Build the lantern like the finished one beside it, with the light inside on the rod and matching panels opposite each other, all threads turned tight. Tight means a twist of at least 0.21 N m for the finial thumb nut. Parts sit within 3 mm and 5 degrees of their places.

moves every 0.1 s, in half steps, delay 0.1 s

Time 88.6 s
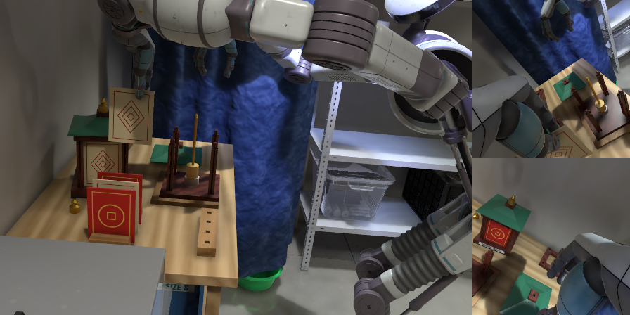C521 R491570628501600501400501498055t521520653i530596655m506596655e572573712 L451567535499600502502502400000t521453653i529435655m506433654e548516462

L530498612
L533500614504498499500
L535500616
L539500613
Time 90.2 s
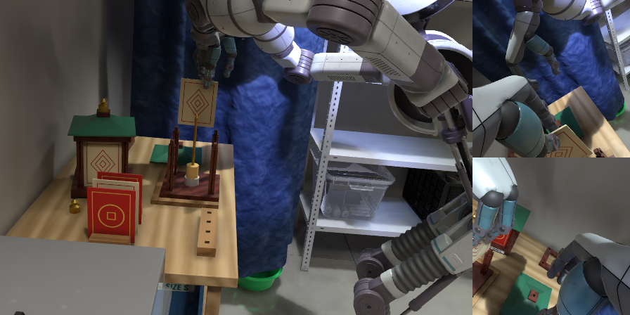C521 R491570628501600501400501498055t521520653i530596655m506596655e572573712 L487571586498600505505505400000t521453653i529435655m506433654e550506465

hold
hold
hold
hold
hold
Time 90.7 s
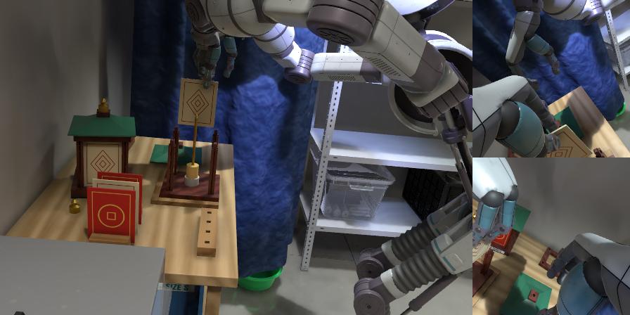C521 R491570628501600501400501498055t521520653i530596655m506596655e572573712 L487570585498600505504505400000t521453653i529435655m506433654e550506465

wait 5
L500500500502500500500
L500500500504502497500
L500504500504502497500
L500508500502502498500
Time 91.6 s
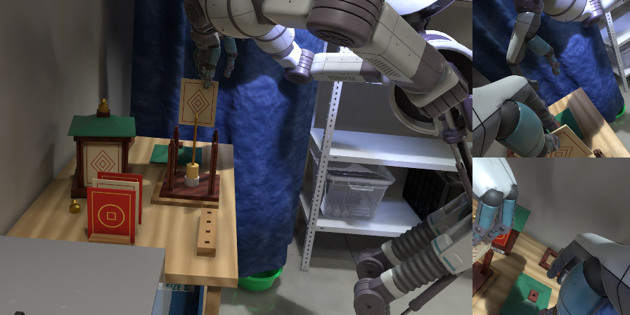C521 R491570628501600501400501498055t521520653i530596655m506596655e572573712 L488571585499600507504507400000t521453653i529435655m506433654e550507465

L500510502
L500510502
L500512502
L502512500
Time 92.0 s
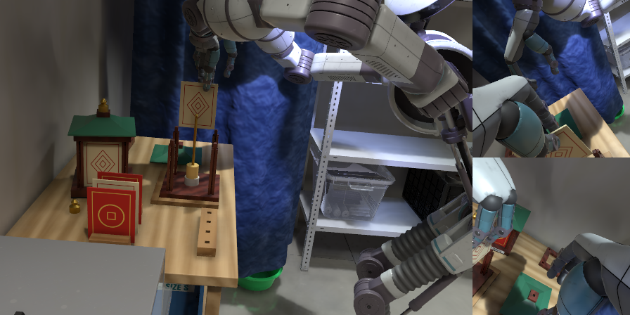C521 R491570628501600501400501498055t521520653i530596655m506596655e572573712 L488573586500600507503507400000t521453653i529435655m506433654e549508465

L500512500
L500512500
L500512500
L500512500
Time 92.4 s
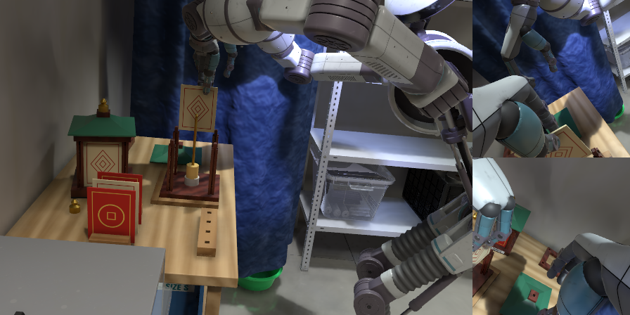C521 R491570628501600501400501498055t521520653i530596655m506596655e572573712 L488575586500600507503507400000t521453653i529435655m506433654e549509465

L500512498
L500512498
L500512500
L500512500
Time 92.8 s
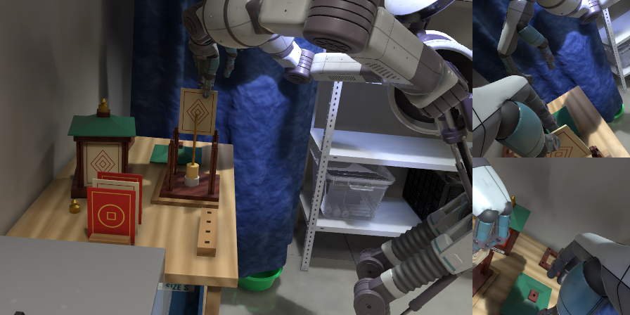C521 R491570628501600501400501498055t521520653i530596655m506596655e572573712 L488578586500600507503507400000t521453653i529435655m506433654e548510465

L500510500
L500506500
hold
hold
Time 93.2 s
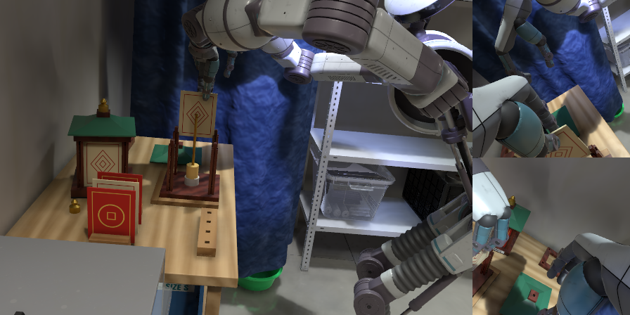C521 R491570628501600501400501498055t521520653i530596655m506596655e572573712 L488579586500600507503507400000t521453653i529435655m506433654e548511465

L500522500
L500546500
L500570500
L498578500
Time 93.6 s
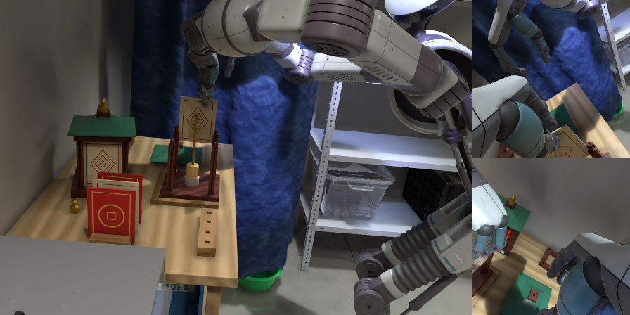C521 R491570628501600501400501498055t521520653i530596655m506596655e572573712 L488587586500600507503507400000t521453653i529435655m506433654e547513465

L500586500
L500586500
L502578500t502489497i500509497
L502566500
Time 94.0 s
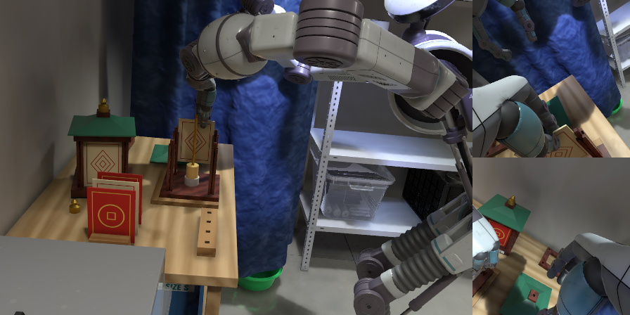C521 R491570628501600501400501498055t521520653i530596655m506596655e572573712 L488606586500600507503507400000t522453653i530435655m506433654e543519466

L500546500
L500530500t502492497i500506497m500502499
Lt500497499i500502499m500501500
L500504500t500501500i500499500m500499500
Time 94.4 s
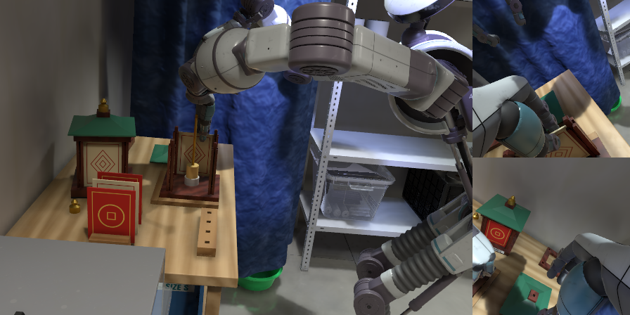C521 R491570628501600501400501498055t521520653i530596655m506596655e572573712 L488612586500600507503507400000t522453653i530434655m506433654e542522466

hold
Lt500501500i500499500m500499500
Lt500501500m500499500
Lt500503500i500497500m500497500
Lt500506500i500493500m500494500
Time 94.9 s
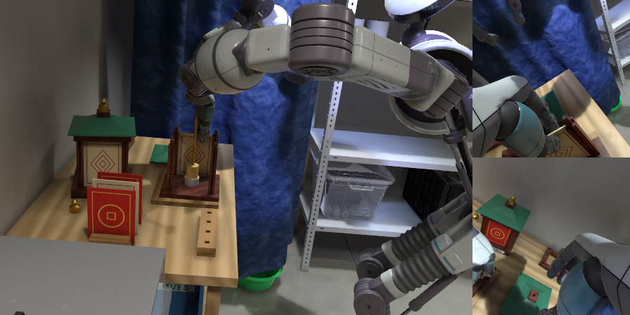C521 R491570628501600501400501498055t521520653i530596655m506596655e572573712 L488612586500600507503507400003t521455653i530433655m506431654e542522466

Lt500505500i500492500m500494500
Lt500502500
hold
Lt500499500
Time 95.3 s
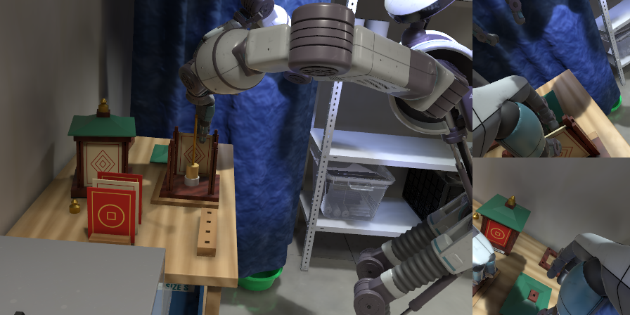C521 R491570628501600501400501498055t521520653i530596655m506596655e572573712 L488612586500600507503507400014t521459653i530424655m506425654e542522466

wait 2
L500496500
L500476500
L500450500
L500418500
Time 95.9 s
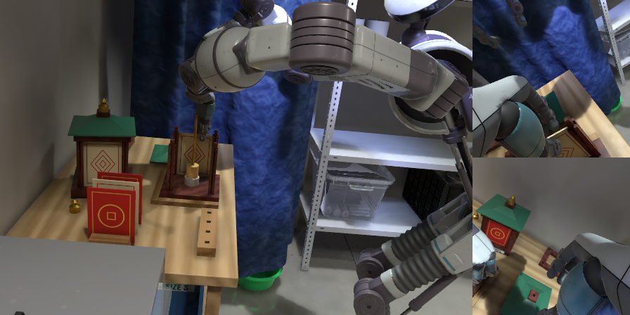C521 R491570628501600501400501498055t521520653i530596655m506596655e572573712 L487607586500600507503507400014t521459653i530424655m506425654e543521466

L502400500
L500388498498500498500e520452498
L495390493496502499500t500501500i500499499m500498500
L483404471
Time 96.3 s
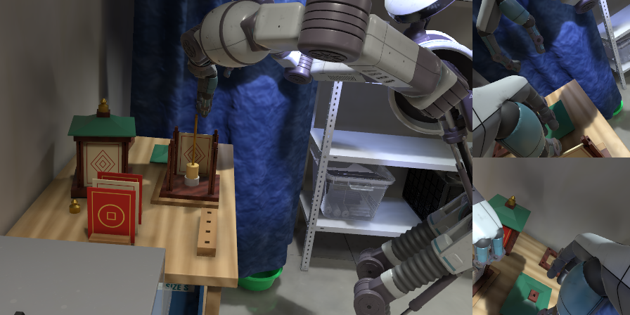C521 R491570628501600501400501498055t521520653i530596655m506596655e572573712 L487585585500600506503506400014t521459653i530424655m506425654e547512465

L470430444i500499500
L457472420498500498500t500501500
L451510409
L449534406
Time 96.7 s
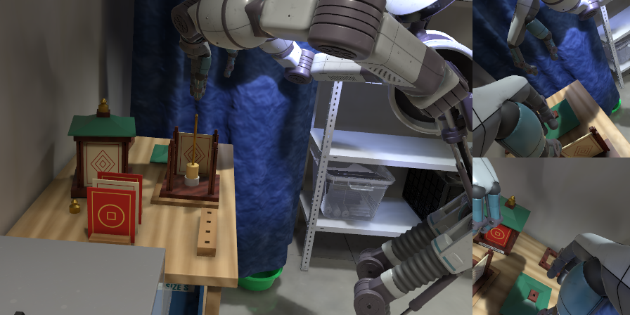C521 R491570628501600501400501498055t521520653i530596655m506596655e572573712 L480578571500600505502505400017t521461653i530423655m506423654e551514460

L449540408496500501500
L449540408
L451540409496502501500
L451542407
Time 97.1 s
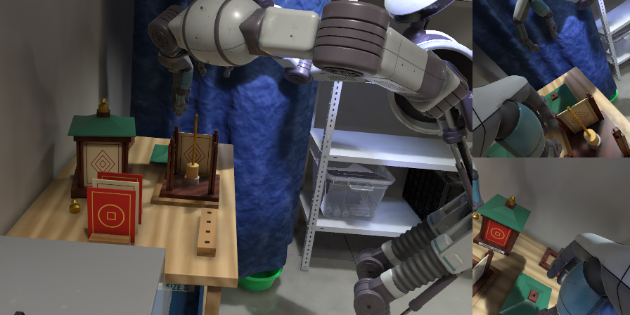C521 R491570628501600501400501498055t521520653i530596655m506596655e572573712 L469586552501600504502504400017t521461653i530423655m506423654e553521455

L451542407496500501500
L451542407496500501500
L451540407496500501500
L451540407496500501500
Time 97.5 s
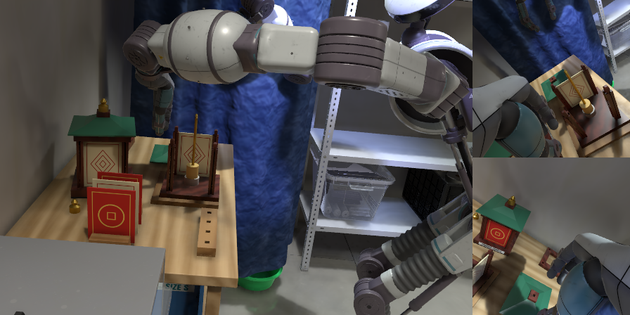C521 R491570628501600501400501498055t521520653i530596655m506596655e572573712 L459594533501600503501503400017t521461653i530423655m506423654e553526453

L451540409496500501500
L452542413496500501500
L455542421
L467540443496500501500
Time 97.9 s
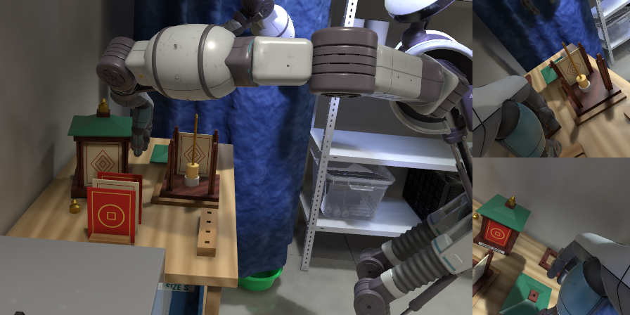C521 R491570628501600501400501498055t521520653i530596655m506596655e572573712 L450602515501600501501501400017t521461653i530423655m506423654e550531455

L481532465
L493518485
hold
hold
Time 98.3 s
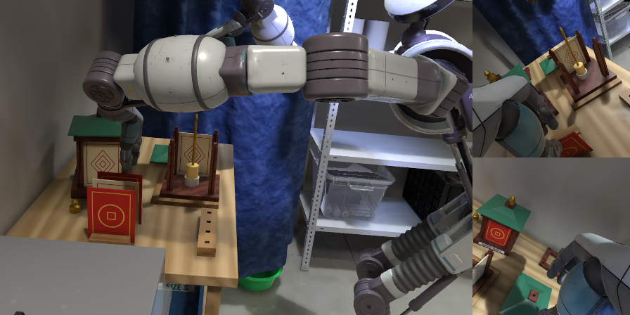C521 R491570628501600501400501498055t521520653i530596655m506596655e572573712 L447607510500600500501500400017t521461653i530423655m506423654e548532456

hold
hold
hold
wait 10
L500520500
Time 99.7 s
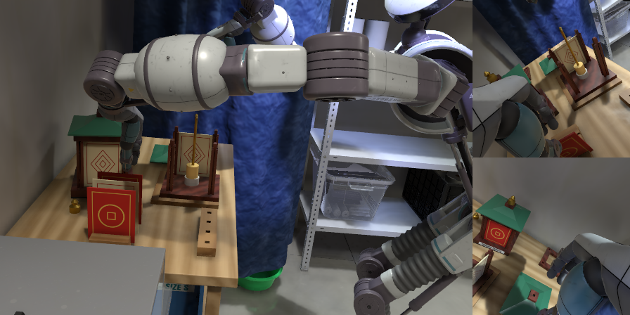C521 R491570628501600501400501498055t521520653i530596655m506596655e572573712 L447607510500600500501500400017t521461653i530423655m506423654e548532456

L500540500
L500548500
L498540500
L498522500
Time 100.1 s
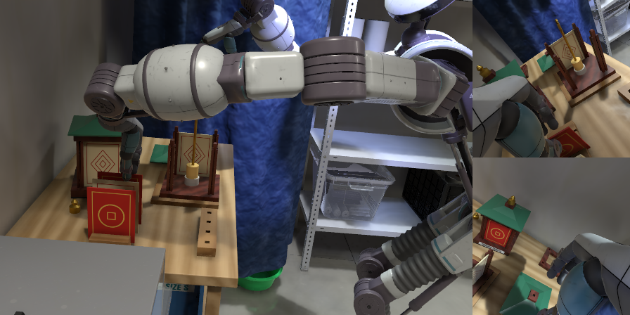C521 R491570628501600501400501498055t521520653i530596655m506596655e572573712 L447615510500600500501500400017t521461653i530423655m506423654e547535457

L500508500
hold
Lt500499500i500502500m500502500
Lt500495500i500505500m500505500
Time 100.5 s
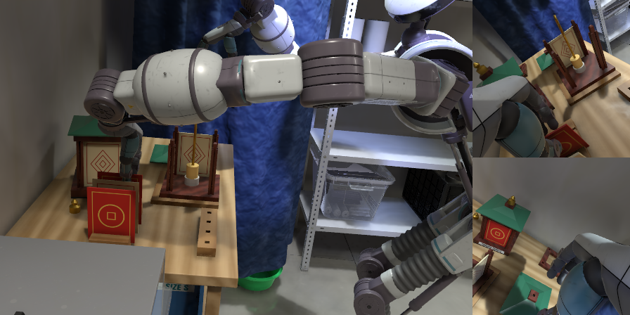C521 R491570628501600501400501498055t521520653i530596655m506596655e572573712 L447616510500600500501500400017t521461653i530424655m506423654e547535457

Li500505500
Lt500496500i500506500m500505500
Lt500496500i500506500m500505500
Lt500496500i500506500m500505500
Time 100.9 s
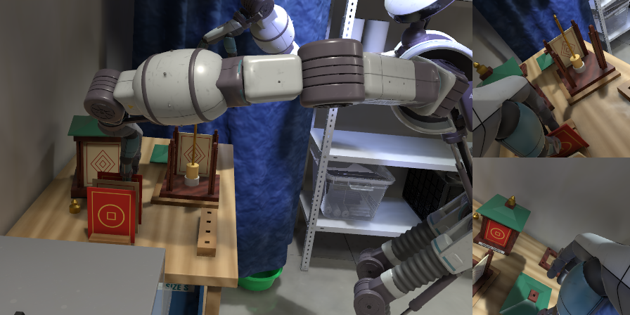C521 R491570628501600501400501498055t521520653i530596655m506596655e572573712 L447616510500600500501500400005t521455653i530431655m506430655e547535457

Lt500496500i500505500m500505500
Lt500500499i500502499m500501500
Lt500496498i500504498m500501499
Lt501491497i499506497m500501498
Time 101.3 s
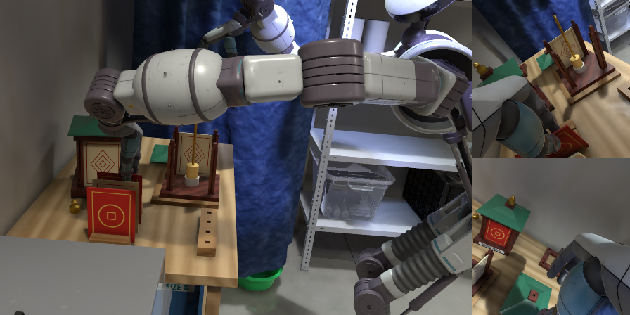C521 R491570628501600501400501498055t521520653i530596655m506596655e572573712 L447616510500600500501500400001t521455653i530434655m505433654e547535457

Lt501488496i499507497m501502498
Lt501489497
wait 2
Lm500503499
hold
L500496500
L500478500
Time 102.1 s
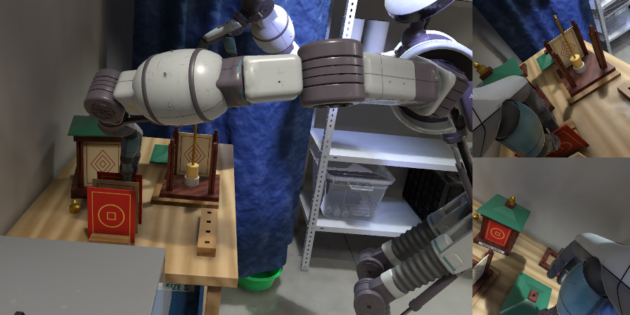C521 R491570628501600501400501498055t521520653i530596655m506596655e572573712 L447616510500600500501500400000t521453653i529434654m506433654e547535457

L501460504
L503446528
L504442556
L504440581
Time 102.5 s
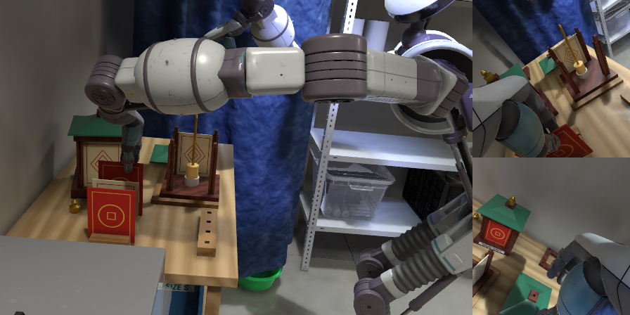C521 R491570627501600501400501498055t521520653i530596655m506596655e572573712 L448605517500600500501500400000t521452653i529434654m506433654e547531457

L505444586500496500500
L505456572500484500500
L504468554502470500500
L503474542502462502500
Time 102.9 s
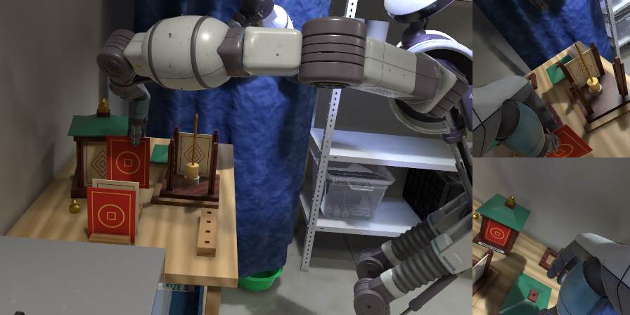C521 R491570628501600501400501498055t521520653i530596655m506596655e572573712 L448597530500600499512499401000t521452653i529434654m506433654e547525459

L505476542503460504500
L506474544503460504500
L506474544502460502500
L508474543502460502500
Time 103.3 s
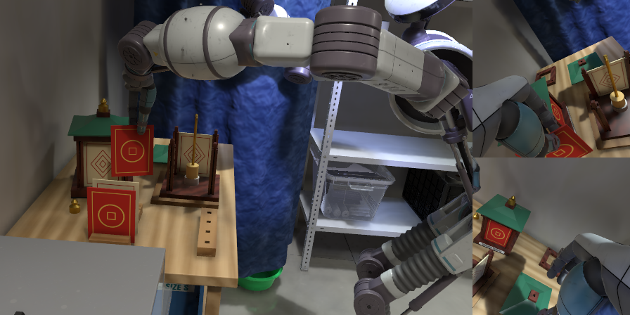C521 R491570628501600501400501498055t521520653i530596655m506596655e572573712 L449592539499600500540500408000t521452653i529434654m506433654e552520457

L510474543503460504500
L511474541503460504500e518442509
L513472540502462502500
L516472542500462502500
